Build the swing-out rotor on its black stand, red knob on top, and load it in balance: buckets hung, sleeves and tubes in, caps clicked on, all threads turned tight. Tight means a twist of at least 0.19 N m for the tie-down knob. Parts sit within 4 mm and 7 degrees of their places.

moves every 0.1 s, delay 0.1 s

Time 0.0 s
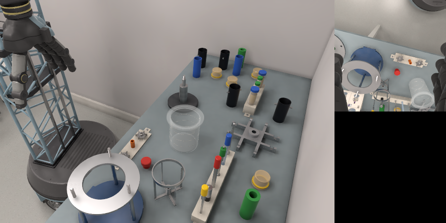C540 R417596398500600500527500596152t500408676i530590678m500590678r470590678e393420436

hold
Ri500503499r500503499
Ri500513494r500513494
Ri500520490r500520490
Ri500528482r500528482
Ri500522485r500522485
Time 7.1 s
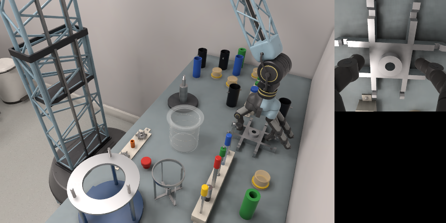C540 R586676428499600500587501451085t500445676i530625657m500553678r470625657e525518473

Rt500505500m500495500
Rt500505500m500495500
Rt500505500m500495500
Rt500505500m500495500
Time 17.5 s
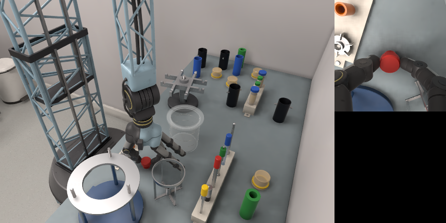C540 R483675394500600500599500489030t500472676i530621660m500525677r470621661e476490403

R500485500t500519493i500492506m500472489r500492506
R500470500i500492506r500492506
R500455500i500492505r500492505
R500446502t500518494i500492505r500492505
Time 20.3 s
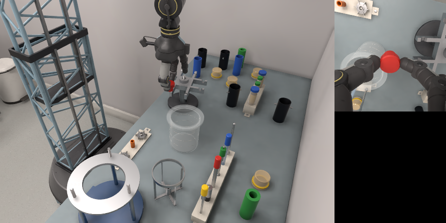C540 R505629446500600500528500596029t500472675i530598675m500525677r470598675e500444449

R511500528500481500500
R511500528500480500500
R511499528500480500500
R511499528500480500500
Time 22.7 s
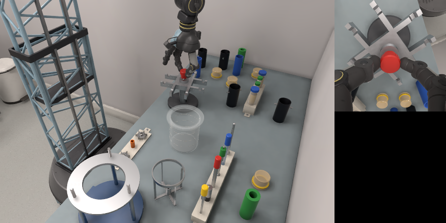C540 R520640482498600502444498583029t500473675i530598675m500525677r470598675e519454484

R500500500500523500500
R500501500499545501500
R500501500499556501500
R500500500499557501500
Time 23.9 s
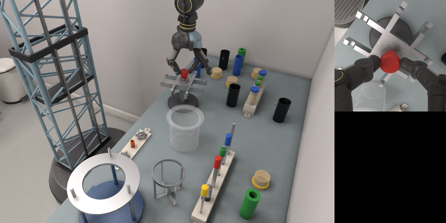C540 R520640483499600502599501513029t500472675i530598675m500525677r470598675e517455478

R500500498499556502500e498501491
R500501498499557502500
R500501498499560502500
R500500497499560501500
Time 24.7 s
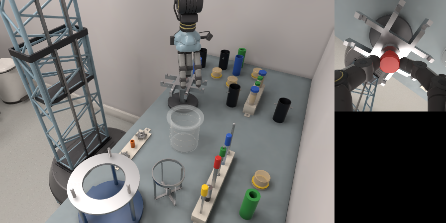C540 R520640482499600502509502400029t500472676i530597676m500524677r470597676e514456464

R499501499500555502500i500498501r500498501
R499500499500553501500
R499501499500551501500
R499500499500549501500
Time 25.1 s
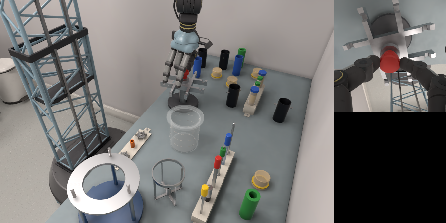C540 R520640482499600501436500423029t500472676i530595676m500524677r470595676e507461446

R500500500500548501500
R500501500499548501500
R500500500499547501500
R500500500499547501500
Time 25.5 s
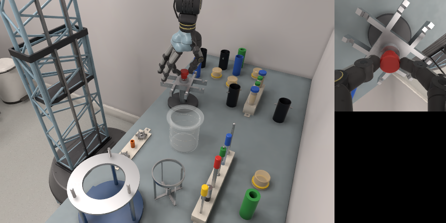C540 R520640482498600501402499481029t500472675i530595677m500525677r470595676e501467433

R500500500500547501500
R500500500500547500500
R500501500500547501500
R501500500499540501500
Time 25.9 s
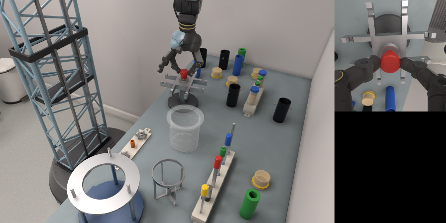C540 R520640482499600502412498547029t500473675i530595677m500525677r470595676e496473424

R501500500499523500500
R501500500500507500500
hold
hold
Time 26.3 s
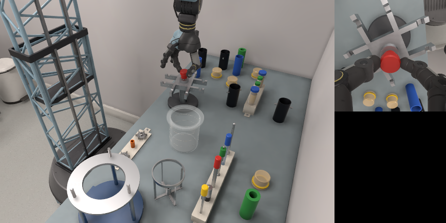C540 R520640482498600502429497570029t500473675i530595677m500525677r470595676e493476420

hold
Rt500511497m500483495
Rt500502499m500497499
Rt500499500m500501500
hold
R500500501499500499500t500499500
R500499501498500498500t500499500m500500499
Rt500495500m500503500
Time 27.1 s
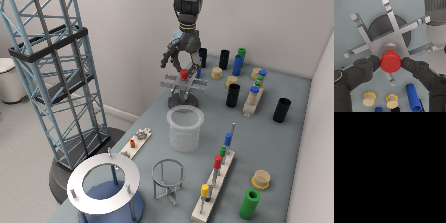C540 R520640482499600501429498570033t500471675i530595677m500528678r470595676e493476420

Rt500493500i500513493m500505500r500513493
R500499500t500494500i500520488m500505500r500517491
Rt500497500i500521487r500517490
Ri500516489m500501500r500515490
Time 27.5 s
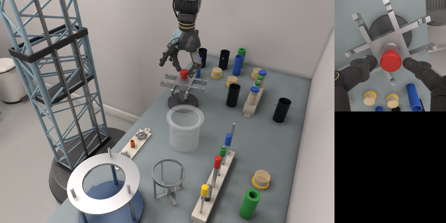C540 R520640482500600500428500570044t500465675i530609669m500532678r470608670e493476421

Ri500512491r500511492
R500500500500490500500r500510492
R500500500500473500500i500504496r500507494
R500500500500469500500i500502498
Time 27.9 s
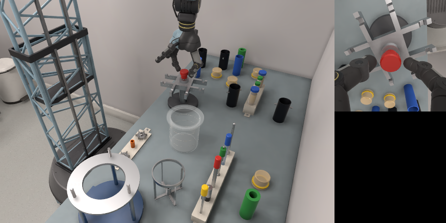C540 R520640482500600500422500563045t500465675i530623659m500533678r470621660e494475421

R499500501499482500500
R499500500i500504496
R500500499500500500500
hold
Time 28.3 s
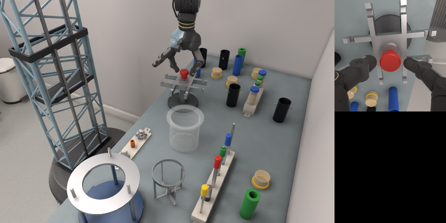C540 R520640482500600499410500543045t500465675i530622660m500533678r470624657e497472426

R500500500i500503497
Rt500502500m500497500
Rt500504500m500496500
R500500499m500496500
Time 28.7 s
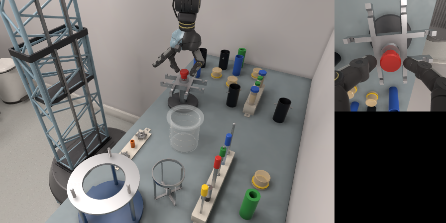C540 R520640482500600500410500543041t500466675i530621661m500531678r470624657e497472425

Rt500504500m500496500
Rt500504501m500496501
Rt500504501m500496501
R500500500500510500500t500504500m500501500
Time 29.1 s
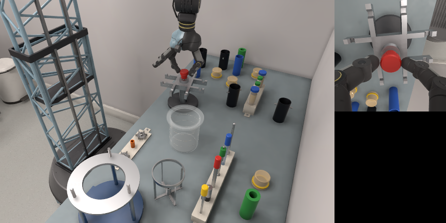C540 R520640482500600500410500543035t500470676i530621661m500528678r470624657e497472425

R500500500500528500500t500505500
R500500500500542500500t500505498i500503497m500490497e484518476
R500500500500548500500t500511496i500500499m500478493r500496503
R500500500500548500500t500517493i500496503m500468488r500492506
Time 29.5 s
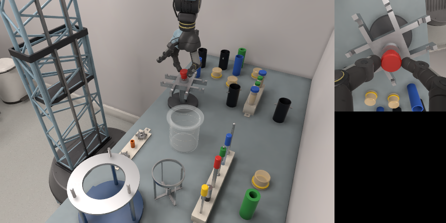C540 R520640482500600500436500576031t500473676i530620661m500527678r470624657e493476420

R500500500500547500500t500518493i500494505m500469488r500492507
R500500499500546500500i500495504r500492506
R500499499500538500500i500496503r500492506
R501499500500523500500r500492506
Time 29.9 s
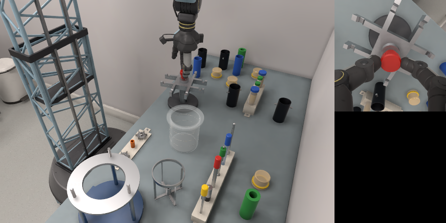C540 R520640482499600500497500600029t500474675i530612667m500526678r470615665e487484412

R501499500500512500500i500497502r500497502
R501499499500509499500
R500500500500509499500e492510492
R500500500500508500500i500499501r500499501e484523485
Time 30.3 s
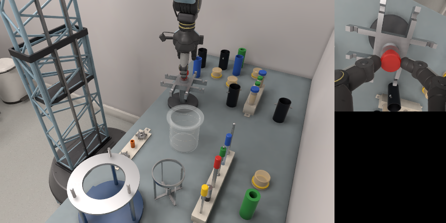C540 R520640482500600500519500598029t500473675i530609670m500526678r470608670e483489408

R500500500500508500500i500498501r500497502e475536478
R500500500500508500500
R501500500500508500500i500499500r500499500e460560474
R501500500499508500500e454570475
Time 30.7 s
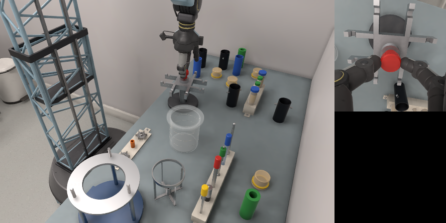C540 R520640482499600500528500596029t500474675i530603673m500526678r470606672e476499402

R501499499500509499500i500506496r500499500e452573481
R501499499500509499500r500496502e458569491
R502499499499509499500r500494503e463562497
Re477540500
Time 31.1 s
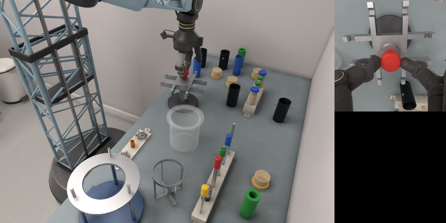C540 R519640482499600501540500592029t500473675i530603673m500526678r470603673e457527394

Rr500495502
R502499499499500500500
Ri500504497r500496502
Rt500514495i500503498m500477492r500498501
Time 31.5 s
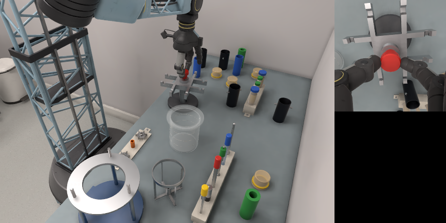C540 R519640482499600500543500590029t500473675i530603673m500526678r470597676e452538395

Rt500505499i500501499m500492498r500501500
Rt500499500i500501499m500500501r500502499
Rm500501500
R501500499500500500500t500499500
Rm500500499
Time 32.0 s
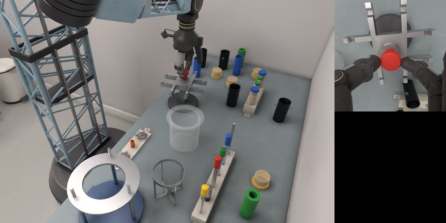C540 R520640482500600500543500590033t500472676i530598676m500528679r470598675e452538394

R500500500500497500500t500497500i500509495m500502499r500504498
R500500500500482500500t500493500i500513492m500505499r500511494
R500500500500465500500t500493500i500517489m500506499r500516490e512478499
R499500501500455500500t500495500i500519486m500504500r500516489
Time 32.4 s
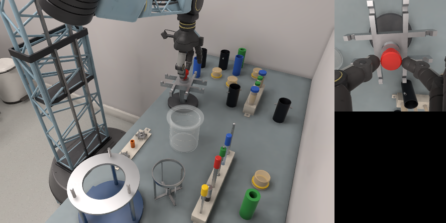C540 R520640482500600500535500594037t500469676i530603674m500530678r470602673e453535394

R500500501500453500500t500498500i500514489m500501500r500515489
R500500500500452500500i500507494r500511492e518470502
R500499500500452500500i500505496r500507494
R499499500500453500500r500504497
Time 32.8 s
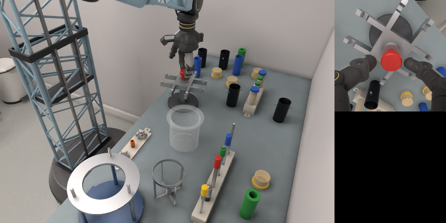C540 R520640482500600500462500592045t500465676i530616664m500534678r470622659e462520395

R500499501500454500500e518472506
R500500500500454500500i500505496
R500500500500466500500i500504496
R500499500500484500500
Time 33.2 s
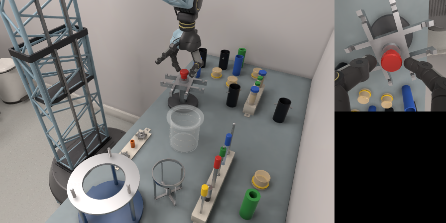C540 R520640482500600499417500556045t500465676i530621660m500533678r470625657e468512397

Ri500504496
R500500499501500500500i500503497
hold
R499500500500500500500
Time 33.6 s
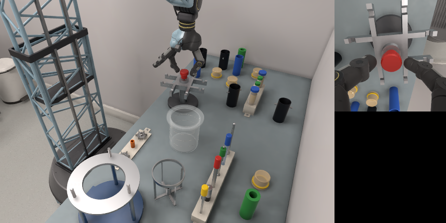C540 R520640482500600500410500543045t500465676i530621661m500533678r470625657e469509398

Ri500503497
Ri500505495m500501500
Rt500504500i500505495m500497500
R499500500t500505500m500496500
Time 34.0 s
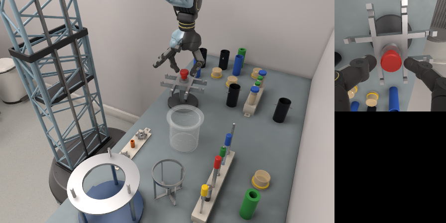C540 R520640482500600500410500543045t500465676i530619662m500534678r470625657e469509398

R499500501
Rt500505500m500496500
Rt500505500m500496500
R500500500500501500500t500505500
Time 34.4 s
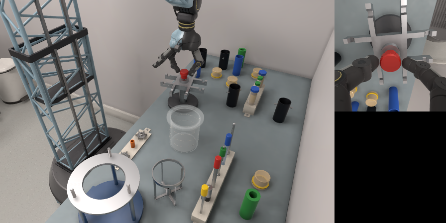C540 R520640482500600500410500543037t500470676i530619662m500530678r470625657e469509398

R500500500500512500500t500499500m500496500e494509497
R500500500500530500500t500504499i500505496m500495499
R499500500500543500500t500511496i500502498m500484495r500497503
R500500500500547500500t500519493i500498502m500475490r500493506e481529493
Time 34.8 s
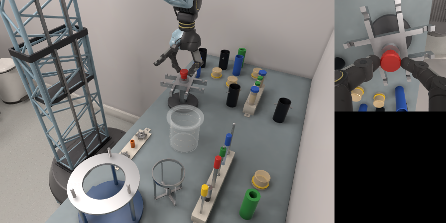C540 R519640482500600500425500566032t500471676i530620661m500527678r470624657e465515396

R500500500500548500500t500519493i500493505m500472489r500491508
R500499500500548500500t500519493i500493506r500492507
R500499500500548500500i500493505r500492506e481531497
R501499500500547500500i500492505r500492505
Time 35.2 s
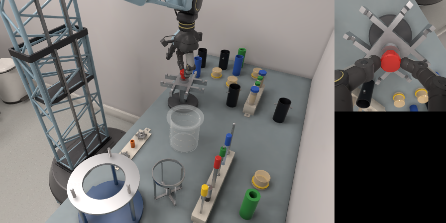C540 R519640482500600500475500597030t500473675i530614666m500526677r470617664e460524395

R501499500500547500500i500492505r500494504
R501499500500539500500i500493504r500493504
R501499500500521500500i500493504m500472489r500492505e490515500
hold
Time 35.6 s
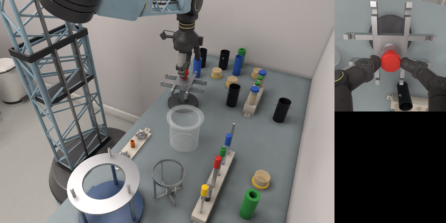C540 R519640482499600500538500592029t500473675i530605671m500526677r470608670e452536394

Ri500495503r500494503
hold
R501499499499500500500t500510497i500499500m500484495r500499500
Rt500501500i500502499m500498500r500503499
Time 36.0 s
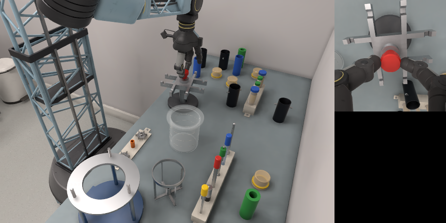C540 R519640482499600501543500590029t500473675i530600675m500526677r470600674e451538395

Rt500499500m500501500
hold
R501500500500491499500t500499500
R500500500500474500500m500500499e508486499
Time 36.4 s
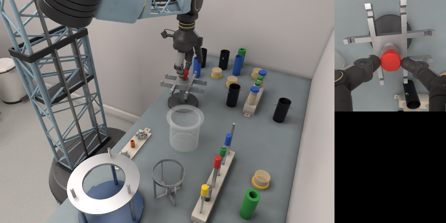C540 R519640482499600500544500590034t500471676i530602674m500528678r470603673e452538395

R499500500500460500500t500496500m500504500
R499500500500454500500t500493500i500511493m500506500r500510493
R500500500500452500500t500494500i500517489r500511493
R500500500500452500500i500518487m500502500r500512492e519469503
